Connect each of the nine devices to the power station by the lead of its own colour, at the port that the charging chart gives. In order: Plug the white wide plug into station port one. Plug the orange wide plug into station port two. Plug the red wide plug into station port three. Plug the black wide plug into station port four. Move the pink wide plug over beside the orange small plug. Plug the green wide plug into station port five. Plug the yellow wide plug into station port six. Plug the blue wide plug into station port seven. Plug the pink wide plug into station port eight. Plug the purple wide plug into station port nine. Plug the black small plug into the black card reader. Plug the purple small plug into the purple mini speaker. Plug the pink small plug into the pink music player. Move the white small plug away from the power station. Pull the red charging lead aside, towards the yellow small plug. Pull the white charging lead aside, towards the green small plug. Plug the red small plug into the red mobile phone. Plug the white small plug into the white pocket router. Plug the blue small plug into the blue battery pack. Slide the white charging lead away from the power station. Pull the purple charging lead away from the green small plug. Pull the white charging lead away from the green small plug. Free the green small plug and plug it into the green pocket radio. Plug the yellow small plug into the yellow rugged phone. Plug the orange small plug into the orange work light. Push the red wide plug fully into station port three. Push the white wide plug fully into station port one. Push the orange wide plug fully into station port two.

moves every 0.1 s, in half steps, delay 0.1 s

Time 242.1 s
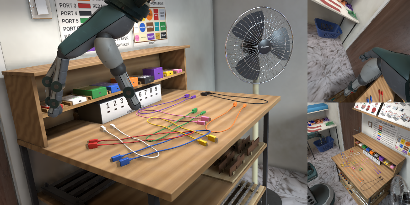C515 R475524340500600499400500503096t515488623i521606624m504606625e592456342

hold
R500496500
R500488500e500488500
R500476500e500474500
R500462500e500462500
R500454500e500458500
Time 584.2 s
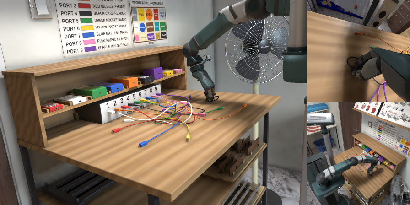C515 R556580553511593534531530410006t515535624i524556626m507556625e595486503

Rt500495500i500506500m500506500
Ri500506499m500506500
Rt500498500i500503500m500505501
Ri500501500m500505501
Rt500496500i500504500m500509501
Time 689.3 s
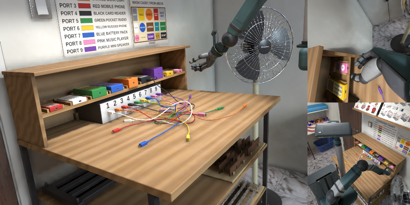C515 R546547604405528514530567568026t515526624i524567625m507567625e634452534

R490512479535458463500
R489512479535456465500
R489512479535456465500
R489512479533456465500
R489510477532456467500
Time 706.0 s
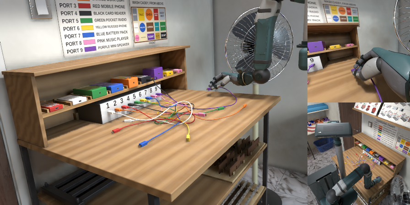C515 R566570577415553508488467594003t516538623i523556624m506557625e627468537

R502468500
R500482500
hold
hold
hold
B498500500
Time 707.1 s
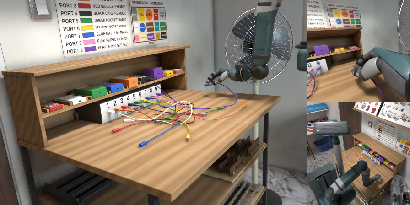C515 R559566568415553508488467594003t516538623i523556624m506557625e619464525

B440500500
B442500499
B449500499
B461500499
B476500500
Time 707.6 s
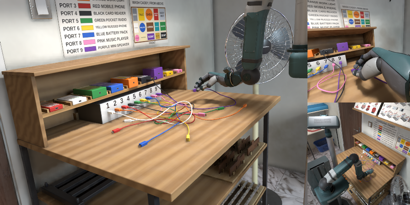C515 R541566545416553509489467594003t516538623i523556624m506557625e602464503

hold
hold
hold
hold
hold
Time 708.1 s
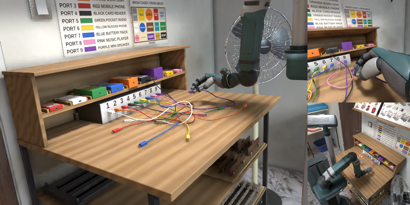C515 R539566542416553509489467594003t516538623i523556624m506557625e601464501

hold
R494494507489502504500
R486490515477506509500
R480482526463512516500
R474478533452516522500
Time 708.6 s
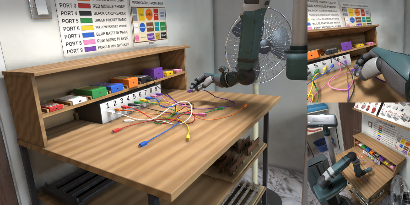C515 R537565544414551506492474596003t516538623i523556624m506557625e601463501

R471474534447518523500t499506498i500499500m500495498
R471474534447520523500t499508497i500498499m500494497
R471472536447522523500t499509497m500493497
R469474538447524523500t499510496i500497499m500492496
R469474536448524521500t499512496m499491496
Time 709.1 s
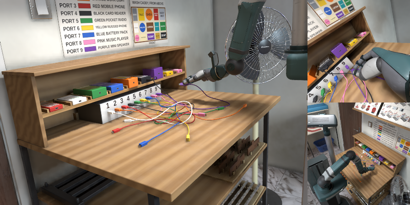C515 R529558552406534502509519598001t517539623i523554623m506557625e604457500

R469474534448526521500t499513495i499497499m499490495
R471472536448528521500
R469472536448530519500m500489495
R469474534451530517500
R468476532453530516500
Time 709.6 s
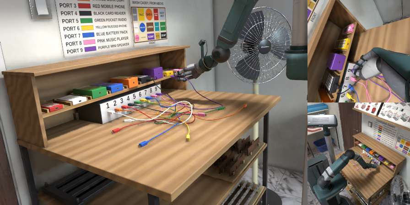C515 R521551561402518513522564574000t517541623i522553623m506557625e605454498

R466486531464524512500
R466496531475516509500
R471506526489508504500
R479506518496504501500t498509497i500499500m499490496
R490506508t497506498i500501500m499491496
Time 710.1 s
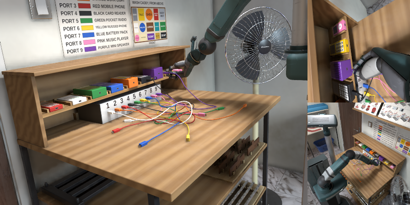C515 R511549570405514527526584548000t517541623i522553623m507557625e602458499

R497500503
hold
hold
Rt497503499i501501501m500494497
hold
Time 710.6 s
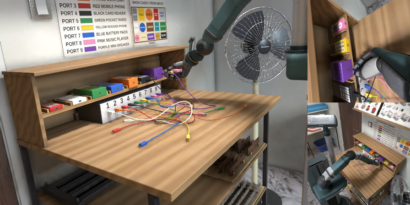C515 R511549571405514527526584547000t517540623i522554623m506556626e602459499

hold
hold
hold
R494498509502498499500
R488498518
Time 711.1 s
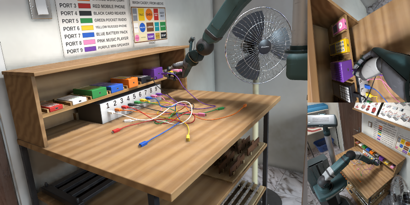C515 R510549571405514527526584548002t517538624i523555624m506556625e602459499

R491500514
hold
hold
hold
R498500501
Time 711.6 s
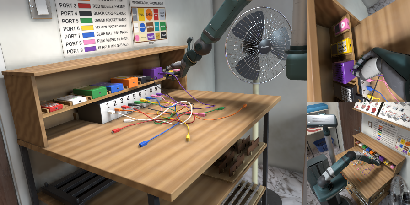C515 R509549573405514526526583549002t516538624i523555624m506556625e601461500

R495502503
R495504503
R495504503
R493502504
R493500504
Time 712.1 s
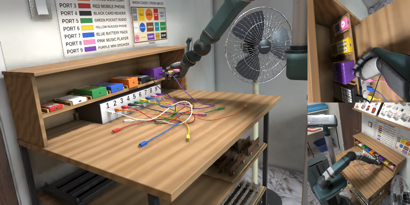C515 R508550574405514526526583549002t516538624i523555624m506556625e601462500

R495498505t498506498
Rt499508497i499499499m500493497
Rt499510496i499498499
Rt500512496i499498499m499492496
Rt500516494i499496499m499489495
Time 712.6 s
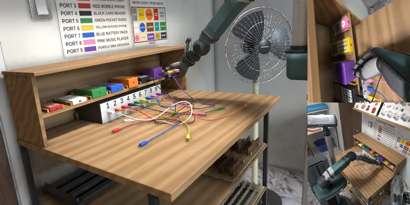C515 R507550574405515526526583548001t516538623i523554623m507556625e601463500

R495498505t502525488i499492496m498484491
R492496506t502527487i499491496m499482490
R488496509m500481489
R488500509t502523489
R485500513
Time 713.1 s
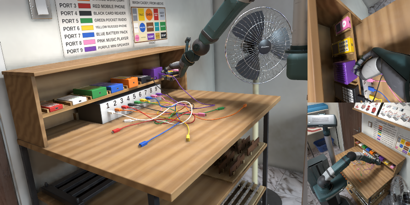C515 R507549575405515526526583549000t516543622i523550622m502556625e600463501

R482500514t501523489
Rt503525487m502484492
hold
R484498515502500500500
hold
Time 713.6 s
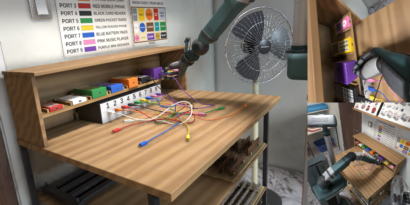C515 R506549575405515526526583548000t516542622i523550622m503556625e600464501

R485500513
hold
R488500509t502521490i498495498m502486493
R495500505t502518492i498496498m502487494
R500500502t501516493i499497498m502488494
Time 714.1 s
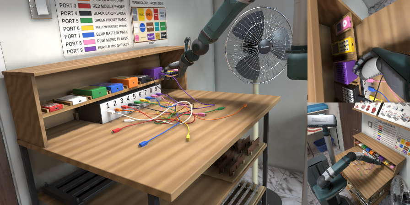C515 R506549575405515526526583549000t516543622i523551623m503556625e600464501

R500500502500500500500t501515494i499497499m501488495
Rt500514494
Rt499513495i499497499m500489495
hold
hold
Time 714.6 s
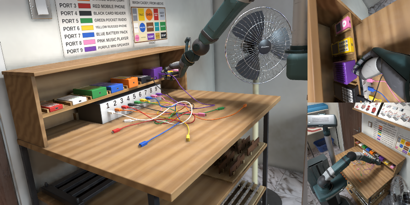C515 R507549575405515526526583549000t518542622i522552623m506557626e601463501

R498500501t499516493m500488494
R500498500t500518491i499495498m500487493
Rt499519491
R498496501m499486493
R497496503t498516493i499496498m498487494
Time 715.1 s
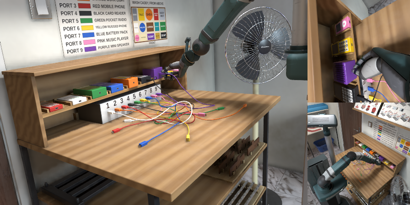C515 R507549575405515526527583549000t519542622i523552623m507556625e601463500

R495496503t498518492i499495498m498486493
R493498504
R493498504
R493498504
hold
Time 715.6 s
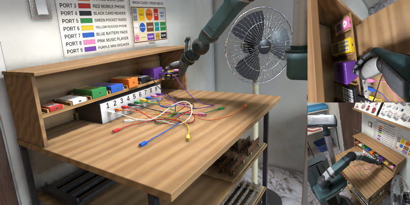C515 R507549575405515526527583549000t519542622i523552623m505556625e601463501

hold
R490498506505496497500t499525487i499492497m500484492
R486498507507492496500t500527485i498490495m500483491
R484498507497502503500
R484498507487512511500
R486500505492508508500
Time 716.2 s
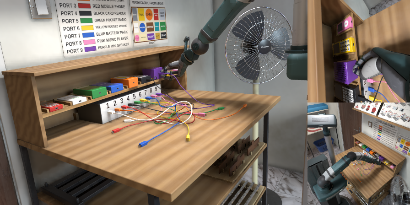C515 R506548575405515527526584547000t517543622i523552623m502556625e600464501

R488502507502498499500
R488502507505494497500
R486500505
hold
R486500505500500500500
